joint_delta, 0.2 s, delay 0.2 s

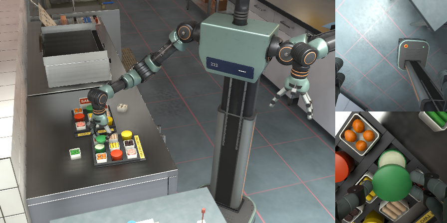R joints 11 41 78 40 -92 85, 461 -509 91, 0 0 -100, -4 -100 0, 50, tips 0 -34 145, 12 33 146, -12 33 146. L joints 13 120 139 -60 77 -48, 315 325 442, 0 0 -100, 0 -100 0, 126, tips 0 75 145, 12 -74 147, -12 -74 147. Torso joints 890. Base. Camera 1633 475 1226, -74 -39 -55, -47 88 2

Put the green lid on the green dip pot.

R504499495496502496485t500506499i500495499m500495499 B500500500
